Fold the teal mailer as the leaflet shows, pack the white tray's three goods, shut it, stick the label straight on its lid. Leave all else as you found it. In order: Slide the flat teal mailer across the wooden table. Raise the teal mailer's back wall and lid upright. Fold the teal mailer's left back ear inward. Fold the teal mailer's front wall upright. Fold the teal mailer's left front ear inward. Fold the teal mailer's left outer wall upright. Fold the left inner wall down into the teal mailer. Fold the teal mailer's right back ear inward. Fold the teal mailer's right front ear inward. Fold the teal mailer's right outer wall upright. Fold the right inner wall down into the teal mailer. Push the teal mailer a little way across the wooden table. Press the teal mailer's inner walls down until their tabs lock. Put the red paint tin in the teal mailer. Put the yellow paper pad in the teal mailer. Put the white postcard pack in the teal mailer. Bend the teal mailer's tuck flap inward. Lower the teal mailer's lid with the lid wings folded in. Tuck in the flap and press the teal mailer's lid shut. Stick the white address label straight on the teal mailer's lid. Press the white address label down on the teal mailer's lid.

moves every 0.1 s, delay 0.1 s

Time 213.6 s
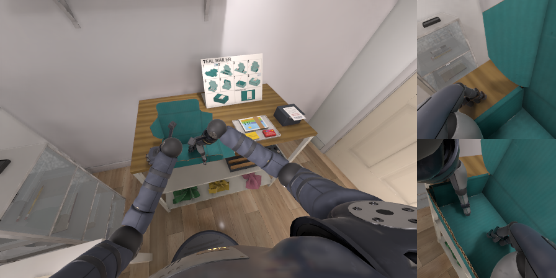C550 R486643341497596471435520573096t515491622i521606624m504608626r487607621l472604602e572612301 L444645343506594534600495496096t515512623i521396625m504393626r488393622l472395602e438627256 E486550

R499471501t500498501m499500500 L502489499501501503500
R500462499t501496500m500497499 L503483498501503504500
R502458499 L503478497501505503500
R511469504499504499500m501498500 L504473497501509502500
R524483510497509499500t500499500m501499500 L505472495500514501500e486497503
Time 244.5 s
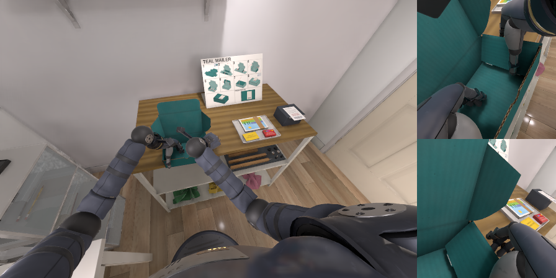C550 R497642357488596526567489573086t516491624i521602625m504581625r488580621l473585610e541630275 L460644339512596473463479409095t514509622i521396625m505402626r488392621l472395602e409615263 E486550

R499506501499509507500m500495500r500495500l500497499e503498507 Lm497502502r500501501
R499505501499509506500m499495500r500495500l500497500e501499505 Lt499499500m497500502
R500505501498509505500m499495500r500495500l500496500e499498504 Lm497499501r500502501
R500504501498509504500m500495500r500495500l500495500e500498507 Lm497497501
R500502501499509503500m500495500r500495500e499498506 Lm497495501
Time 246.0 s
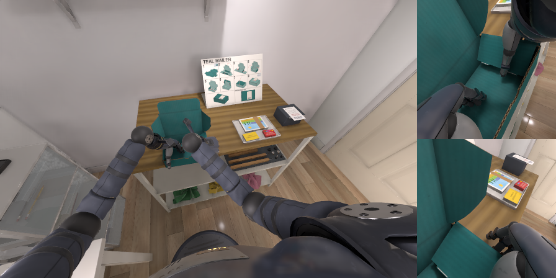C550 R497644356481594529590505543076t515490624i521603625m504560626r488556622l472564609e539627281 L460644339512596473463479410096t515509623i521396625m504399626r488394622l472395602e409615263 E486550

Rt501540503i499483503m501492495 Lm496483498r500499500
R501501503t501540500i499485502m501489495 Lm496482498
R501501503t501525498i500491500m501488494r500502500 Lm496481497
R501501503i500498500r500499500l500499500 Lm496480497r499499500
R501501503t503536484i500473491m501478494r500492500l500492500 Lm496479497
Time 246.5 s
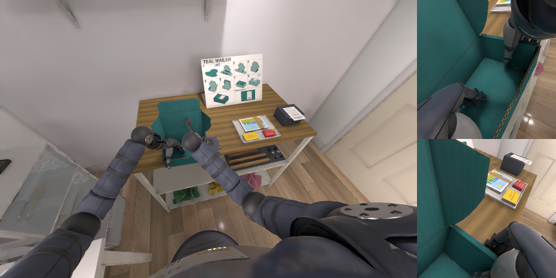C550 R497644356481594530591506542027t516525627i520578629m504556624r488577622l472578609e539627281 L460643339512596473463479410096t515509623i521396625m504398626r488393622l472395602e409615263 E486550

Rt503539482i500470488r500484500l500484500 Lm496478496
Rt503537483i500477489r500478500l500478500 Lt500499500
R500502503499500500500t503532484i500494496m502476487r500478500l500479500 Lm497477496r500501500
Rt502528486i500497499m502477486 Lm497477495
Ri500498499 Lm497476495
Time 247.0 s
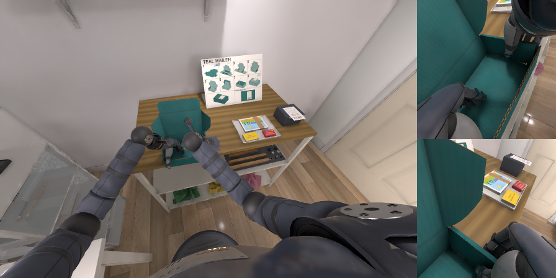C550 R498643356481594530591505542003t516535623i520555622m504551627r487554623l471556610e540627282 L460643339512596473463479410096t516508623i521396625m504398626r487393622l472395602e409615263 E486550

Ri500496499m503476485r501496498
Lm497475494
hold
Rt502529486m503476484 Lm497474493
hold
Lm496475493
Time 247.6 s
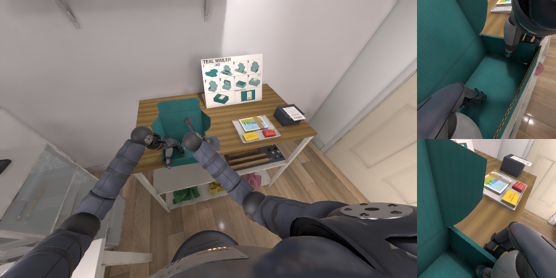C550 R498643356482594530591505542003t516535623i520555622m503551627r488548622l472549609e540627282 L460644339512596473463479410096t516508623i521396625m504394625r487393622l472395602e409615263 E486550

hold
Ri500498499m503475484 Lt499499500m497485496r500499500
Lt498499500m498496499
Lm502514505
Lm503519506r498498500
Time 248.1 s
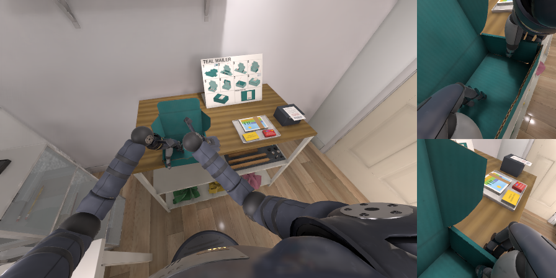C550 R498643356481594529591505542004t516535623i520556622m504551627r488548622l472549609e540627282 L460644339511596474463479409096t517509622i521396625m501373619r489394621l472395602e409615263 E486550

Lt497499500m503520505
Ri501499500m503475483 Lm502521505r498497500
Lt496498500m501521505r497496500
Lm500518504
Lm499515503r497495499
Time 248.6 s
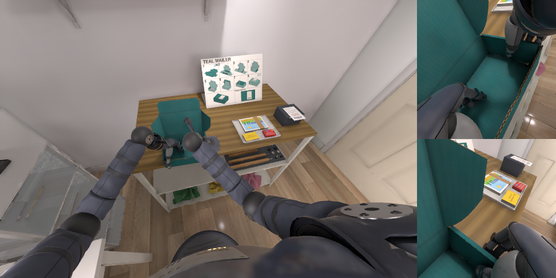C550 R498643356481594529591505542004t516535623i521556623m504551627r488548622l472549609e540627281 L460644339511596474463480409096t516509622i521396625m505392624r488395622l472395602e409615263 E486550

hold
Ri500499500m503474482 Lm499505501r498494499
Lm499502501
Lm499501501r497494499
Lm499500501r497493498
Lt498499500m498498501
Lm498497500
Lm498496500r497493498
Lm498494500r498492498
Ri499500500m503473481r501496498 Lm498493500
Lm498492500
Lm498491500r498492497
Lt499500500m498490499
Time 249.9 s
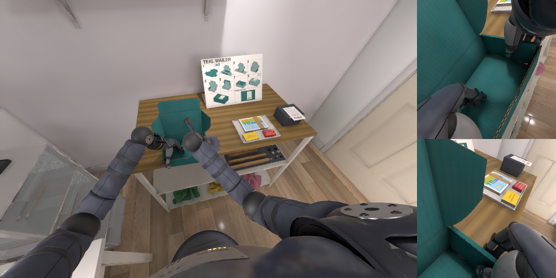C550 R498643356481594530591505542004t516535623i520556623m504551627r488548622l472549609e540627282 L460644339511596474463479409095t515508622i521396625m504399626r487394622l472395602e409615263 E486550

Lm498489499
Lm498487499r501502501
Lm498486499r502505502
Lt499499500m498485499r502507502
Lm498484499r501507502
Lm498483499r501507502
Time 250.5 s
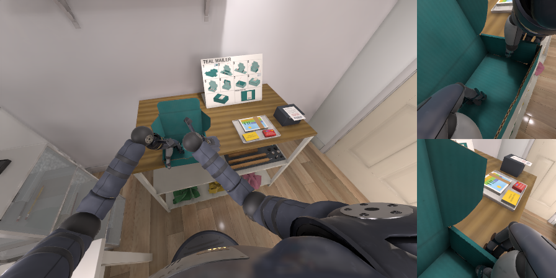C550 R498643356481594530591505542004t516535623i520556623m504551626r488548622l472549609e540627282 L460644339512596473463479410096t515509622i521396625m504400625r487389620l472395602e409615263 E486550

Lm497481498r500506502
Rt501529486m503473480r500497498 Lm497480498r500506502
Rt500528487i501500500m502478486 Lm497479497
Rt499522490i501503501m502480487r500498499 L498511499m497478497
Rt499518492i501504501m502482489r500499499 L499507499
R499503500t498515495i500499499m501485492r500502501 L500506497m497478496r500501500
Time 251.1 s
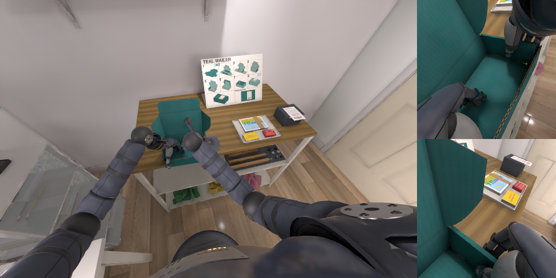C550 R498643356481594530591505542005t516535623i521557623m504551627r487548622l472549609e540627282 L460643339512596473463479410096t515508622i521396625m504398626r488395622l472395602e409615263 E486550

R500503498499499500500t498513496i500498499m501486493 L502506494495499501500t501503501m497479495r500497499
R501504493499497500500t498512496i500499499r500502501 L503507489495497500500t501504501
R502505490500496501500t497510497i500501500m499487494r501496498 L505507484496496500500m499489497
R501505491t496509497i500502500m498488494 L504507486m500495499r500499500
R501505495499499500500 L502506493496499501500m501504502
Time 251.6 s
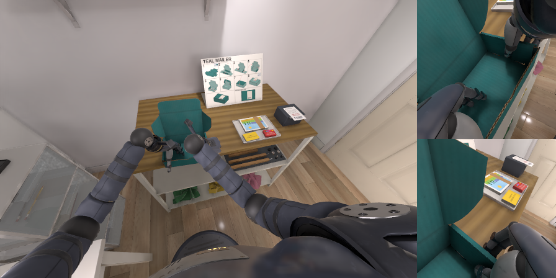C550 R499643353480594529589505545005t518534623i521558623m505551627r487550622l472549609e542628279 L461643334513595472466477409096t515512623i521396625m501377621r488394622l472395602e409617259 E486550

Rt497509497m502488493 Lm502510503
Rm500489494 Lm501513504
Rt495509497i500501501m498490495r500501500 Lm501515505
Lm501516505
Rm500488494 Lm501518505r499498499 B508500500
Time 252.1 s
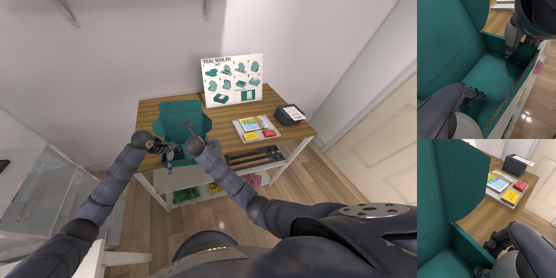C550 R499644352480594529589505546007t518533624i521559623m505550626r488546620l472549609e543629278 L462643333513595472468477408096t515512623i521396625m503379622r488394622l472395602e409617259 E486550

Lm500519504r500499500 B523500500
R499504502 Lm499517503 B539500500
Rm503488493 Lm499511502 B547500500
B546500500
Rm502489494 Lm499502500 B537500500
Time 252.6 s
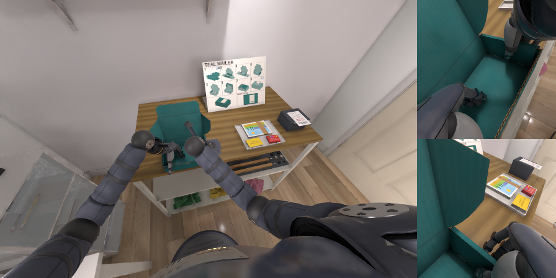C550 R499644352480594529589505546008t514531624i521560624m503549626r488547620l472549609e543629278 L462643332513595471467476409096t516513623i521396625m505400626r488394622l472395602e409617260 E486550

Rm499492496 Lm498499500r499497499 B521500500
Lt497498501m498497500
Rm501490495 Lt497497501m499495500r498496499
Lt497497501m499495500
Lt498497501m499495500
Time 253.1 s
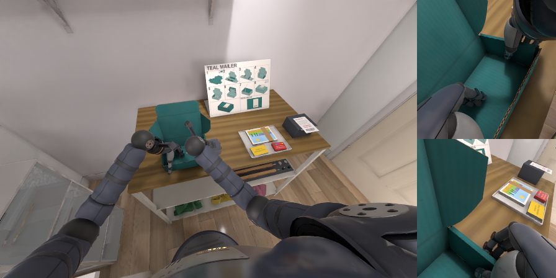C550 R499644352480594529589505546009t516531624i521560624m504548626r488547620l472549609e543629278 L462643333512595471467476408096t515514623i521396625m504399626r487393621l472395602e409617259 E486550

Lr500501500
Lm500494499
Lm500493499
Lm500492499
Lm500491499
R500501501t498510498m501492496r500501500 L500501501500500500500t500499500m500490499r500501501
Rt498507499i500505501 Lm500489499
R500501501500500500500t498492502i500521501m500507500r499508502l500501500
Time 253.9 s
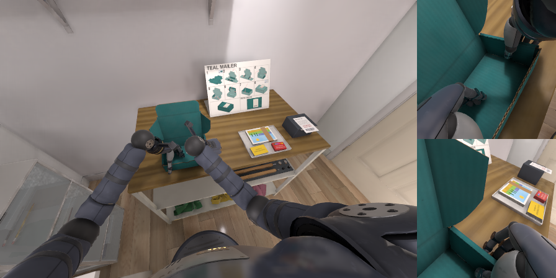C550 R499644352480594528589505546009t515530624i521560624m503548625r488547620l472549609e543629278 L462643332512595471468477408096t514511623i521396625m504394625r487393621l472395602e409617259 E486550

Rt498464500i500545496m499535503r497531505l496511502 Lt501501500
Rt504442488i500559485m498563495r497560498l490541499
Rt501445481i500543485m500570484r498569484l495564484 Lm500497500
Rt499469485m503545483r502548482l501557476 Lm500498500
Rt499487490i500510493m503519489l506532479 Lm500499500
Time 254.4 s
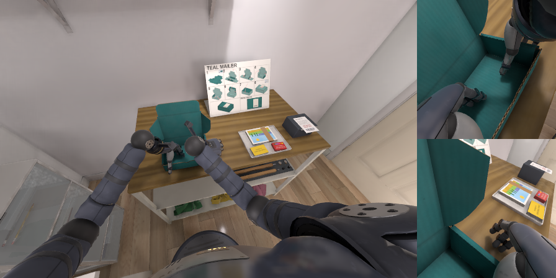C550 R499644352480594528589505546096t516478617i521620614m501608622r485605620l463590609e543629278 L462643332512595472467477408096t515512623i521396625m504390625r487393622l472395602e409617259 E486550

Rm502507494r502508494l503513487
Rm501504496r501505496l502506493 Lm499500500
Rt501500500i500499501m500499501r500499501l503500500 Lm499501500
R497495501502497499500t500508508i500489509m500488510r500488509l503489510 L499499501498499500500m499502500
R494488501504493497500t500512510i500488510l502489511 L499496503496498500500
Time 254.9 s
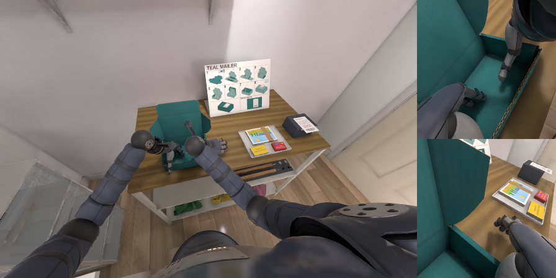C550 R499644352480594529589505546096t515465607i521629607m504629609r487630606l469623586e543629278 L462643332513595472467477408096t515512623i521396625m504390625r487393622l472395602e409617259 E486550

R493483499505488496500t500512508i500488509m500488509r500488509l501490509 L499492504496498500500m500502501
R495481497504485497500t500508504i500487508m500489507r500489507 L499488503498498500500m501502501
R497477493502482498500t500505502i500494504m500494503r500496503l501496503 L500479501
R500473490500479498500t500503502i500495503m500495502r500495503l500496503 L501467499m500501500
R503473488497475498500t500504502i500497502m500498501l500497502e523496511 L500463498502500500500
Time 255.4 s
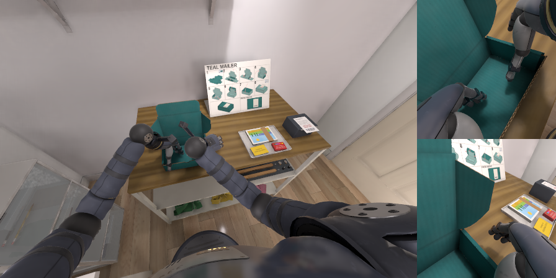C550 R496635350478593530576497565096t515479618i521611621m504611623r487611619l472610599e547628280 L461637333514594468470473408096t515512623i521396625m504393626r487393622l472395602e410615263 E486550

R506475488494472497500i500498501e525494513 L500466497503500499500
R506483488493471497500t500507501i500492503m500496501e525494511 L498478496502498499500
R504492487493470496500t500503501i500499500m500499500 L496491494502494500500
R502497487492468495500t500507502i500496501m500498500 L491500491503488502500
R501498487491466494500t500515504i500493502m500496501 L486502489503483503500
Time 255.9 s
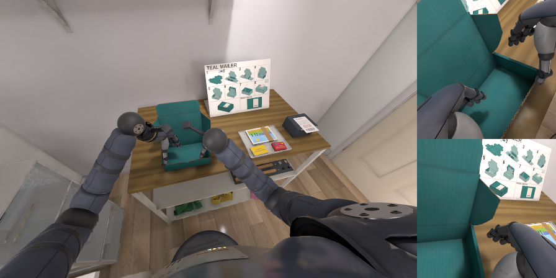C550 R498624343473596508534502594096t515487621i521605624m504607624r487609621l472605602e560626285 L461623332515595472474477406096t515512623i521396625m504394626r487393622l472395602e408612265 E486550

R499500487491464493500t500523504i500488503m500494501 L482502488503477503500
R497502488491462493500t500494499i500504499m500501500r500499501l500501500 L479502487504473504500
R498502492493473495500i500509497m500505499r500501500l500502499 L484502490503480503500
R499500497496488498500t500484497
Rr500500499
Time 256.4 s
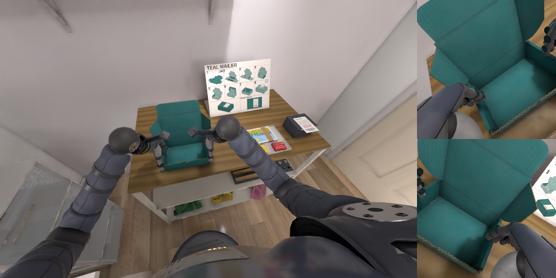C550 R498625336489597480475516595096t515492623i521604624m504606625r487609621l472606601e568621291 L452624326518597485513483402096t515512623i521396625m504394626r487393622l472395602e405616255 E486550

hold
hold
hold
R500500499
R501500498
R501500497
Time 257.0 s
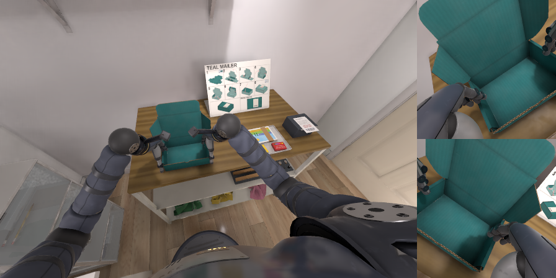C550 R498624336490597479473518595096t515486622i521608623m504608624r487609620l472607601e567620292 L452624326518597485513483402096t515512623i521396625m504394626r487393622l472395602e405616255 E486550

L500499499
hold
L500500500500499500500
hold
R500502501 L500503500
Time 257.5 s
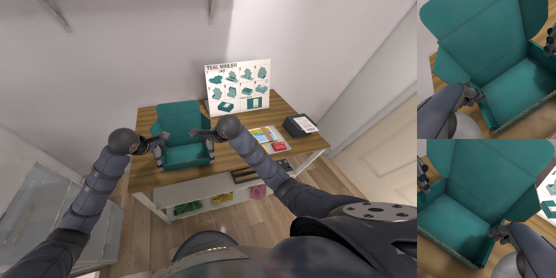C550 R498624335490597479473518595096t515486622i521608623m504608624r487609620l472607601e568621291 L452624326518597485514483402096t515512623i521396625m504394626r487393622l472395602e405616255 E486550

R499505501 L499506500
R499508500 L499508500
R499510500501500500500 L499509500
R500513500 L500512500
R500514499 L500514500
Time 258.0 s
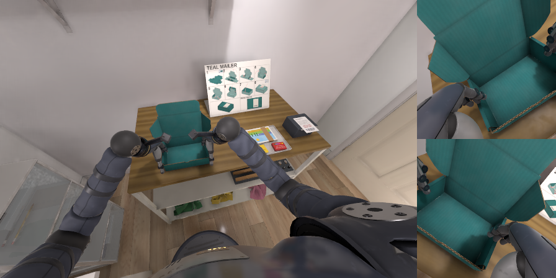C550 R498627335490597479473517595096t515486622i521608623m504608624r487609620l472607601e568621290 L452627326518597485514483403096t515512623i521396625m504394625r487393622l472395602e405617254 E486550

R500516499 L500518499
R500520500 L500521500497500500500
R500520501 L500522500m499499502
R500519502m498499503 L500521501
R500517502493500498500m498499504
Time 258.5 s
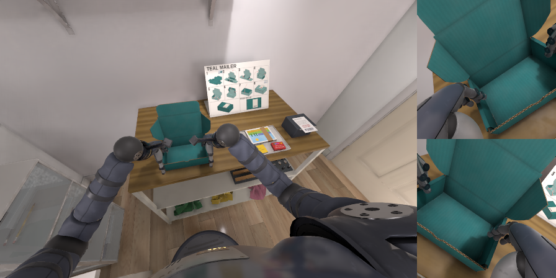C550 R497630337488598485473511596096t515486622i521608623m505609622r487609620l472607601e570623289 L451630328517598492515489402096t515512623i521396625m505394623r487393622l472395602e404619253 E486550

R500515502 L499518501m498498503
R500510502m498499504 L499512501m497498504
R500503502m497499504 L500505501
R500493502 L500494501
R500481502 L499483501m497499502
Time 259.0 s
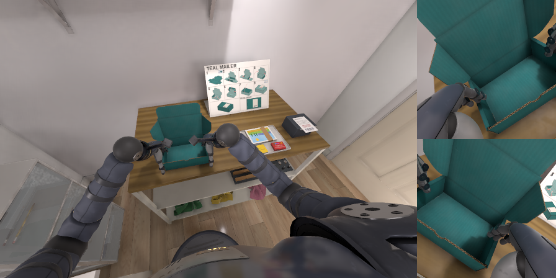C550 R498629336489598485473512596096t515486622i521608623m505610624r487609620l472607601e570622289 L451629328516598491514489402096t515512623i521396625m505393626r487393622l472395602e404618253 E486550

R500479501 L499480501
R500487499m501500498 Lm501501499
L501497498m502502498
Lm502501498
hold
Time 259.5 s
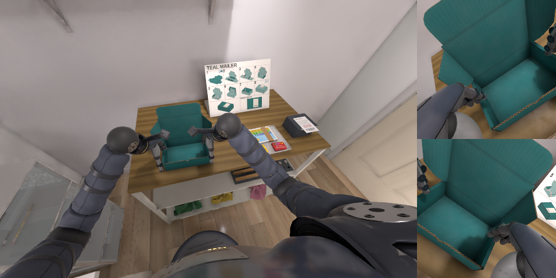C550 R498623335490597480473517595096t515486622i521608623m503608625r487609620l472607601e567620293 L452622326518597486514483402096t515512623i521396625m503394626r487393622l472395602e405616256 E486550

hold
R527501506503485501500t500504502i500498502m500495501r500496501l500494503 L478500495506504490500
R554501512505469502500t500511503i500491503m500488501r500490501l500489506 L456500490513507479500
R567501515507461502500t500511502i500490503l500492505 L446500487516508474500
R566501515507460502500t500508501i500491501m500495500r500493501 L446500488517509473500
